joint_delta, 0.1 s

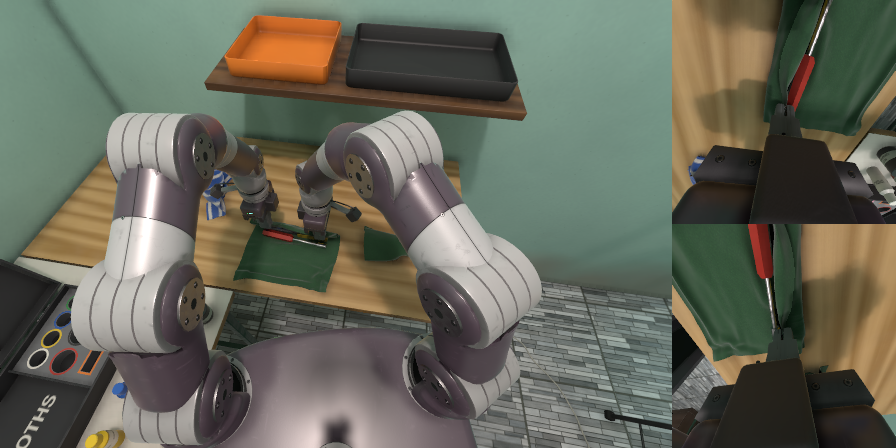R joints -27 22 35 86 0 37 -47, 420 -5 807, 1 0 -100, 96 -27 1, 2. L joints -7 27 27 89 0 37 -98, 470 137 807, 0 0 -100, -97 26 0, 2. Torso joints 596. Base. Head -6 56. Camera 12 -6 1460, 55 -6 -83, -10 -100 0

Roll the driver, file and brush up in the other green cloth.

R493497512512501480505498 L502493510515500483499498 B500500500 E501500
